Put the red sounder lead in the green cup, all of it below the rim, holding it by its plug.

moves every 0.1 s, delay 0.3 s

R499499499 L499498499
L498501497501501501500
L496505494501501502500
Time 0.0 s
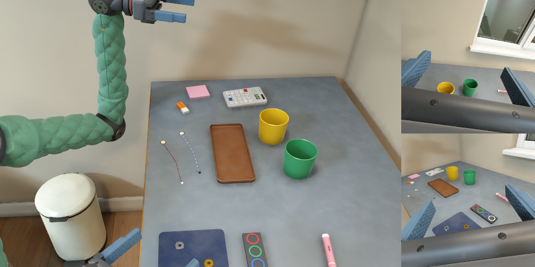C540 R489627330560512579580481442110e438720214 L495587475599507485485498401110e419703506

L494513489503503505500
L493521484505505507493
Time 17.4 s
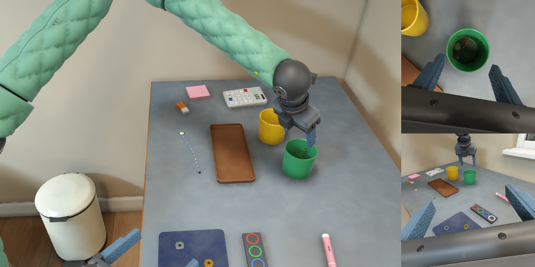C540 R489627330560513579580481442110e439719214 L567655435531592523561500420080e447561483

hold
hold
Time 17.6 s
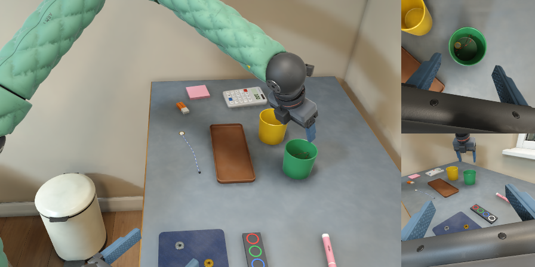C540 R489627330560512579580481442110e439719214 L565649433534591526560500420080e444558483

hold
L499498499500500499500
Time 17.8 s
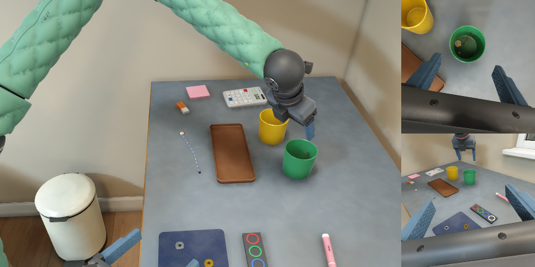C540 R489627330560513579580482442110e439719214 L564647432534591526561500420080e443557483

hold
hold
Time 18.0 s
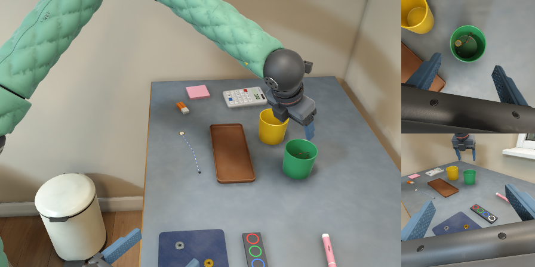C540 R489627330560513579580481442110e439719214 L564647432533591526561500420080e443557483

hold
hold
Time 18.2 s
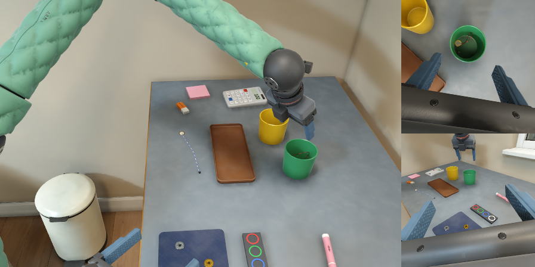C540 R489627330560513579580481442110e439719214 L564647432534591526561500420080e443557483

hold
hold
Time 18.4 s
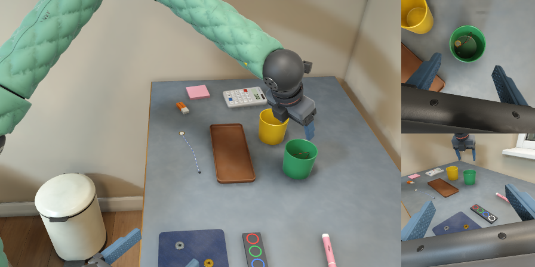C540 R489627330560513579580481442110e439719214 L564647432534590526561500420080e443557483

hold
hold
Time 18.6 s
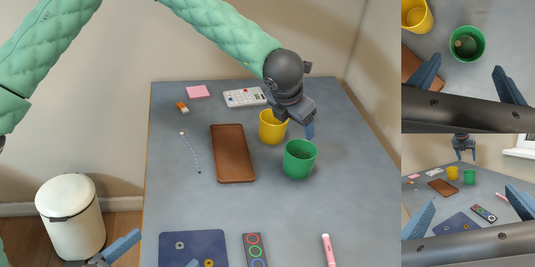C540 R489627330560513579580481442110e439719214 L564647432534590526561500420080e443557483

hold
hold
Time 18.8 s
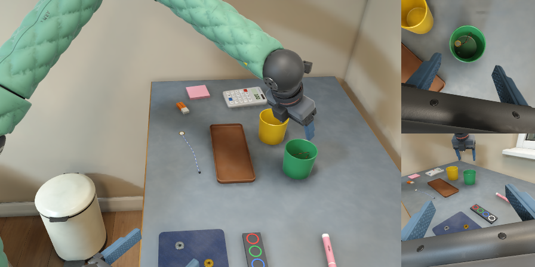C540 R489627330560513579580481442110e439719214 L564647432534590526561500420080e443557483

hold
hold
hold
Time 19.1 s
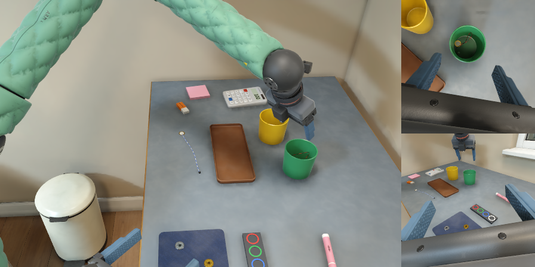C540 R489627330560513579580481442110e439719214 L564647432534590526561500420080e443557483

hold
hold
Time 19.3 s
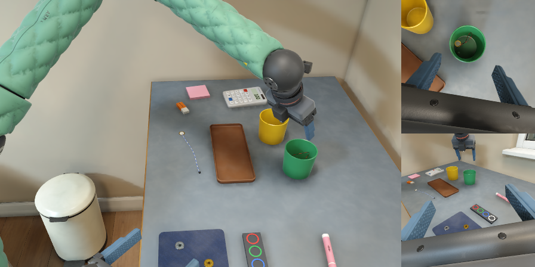C540 R489627330560513579580481442110e439719214 L564647432534590526561500420080e443557483

hold
hold
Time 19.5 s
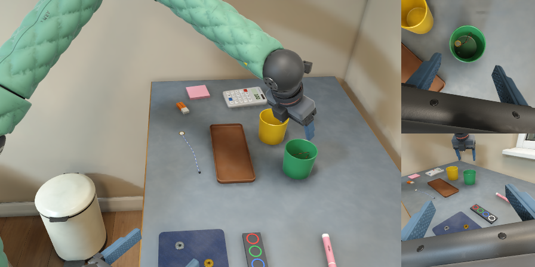C540 R489627330560513579580481442110e439719214 L564647432534590526561500420080e443557483

hold
hold
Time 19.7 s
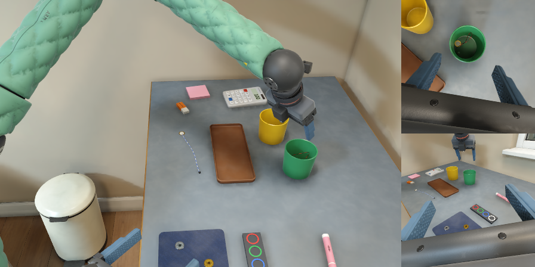C540 R489627330560513579580481442110e439719214 L564647432534590526561500420080e443557483

done
